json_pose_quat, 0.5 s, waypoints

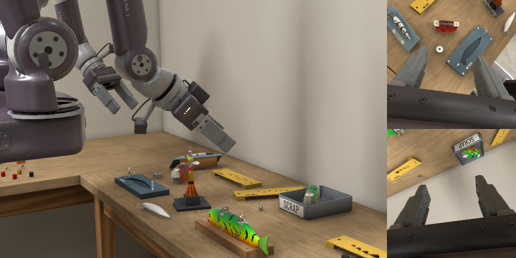R 389 -195 207, 74 -2 -67, 17 97 17, 71. L 370 353 200, 41 -57 -71, -82 -58 -1, 71. Base. Camera -142 -1259 446, 40 90 -18, 91 -41 -3
{"right": {"position": [0.389, -0.195, 0.207], "rotation": [0.403, 0.115, 0.907, 0.041], "gripper": 0.071}, "left": {"position": [0.370, 0.353, 0.200], "rotation": [0.172, 0.821, -0.425, 0.341], "gripper": 0.071}, "base": [0.000, 0.000, 0.000]}

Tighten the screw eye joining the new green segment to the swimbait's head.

{"done": true}
